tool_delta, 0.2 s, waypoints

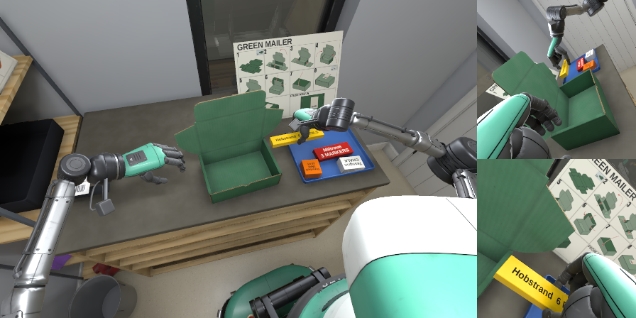R 199 564 463, 0 100 0, -26 0 97, 16, tips 15 25 124, 15 69 125, 6 44 63, -10 42 57, -22 41 52. L -179 525 295, 29 94 19, -79 34 -50, 43, tips 15 -18 124, 21 -76 125, 4 -76 125, -12 -76 121, -27 -78 110. Base. Camera 679, 1 84 55, 100 -1 0

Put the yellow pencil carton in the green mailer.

R642472500500500496486t501510498i502489497m500500500r500501499l500500499 L500500500499500500501t500499500m500500500r500499500l500501500 B500500500
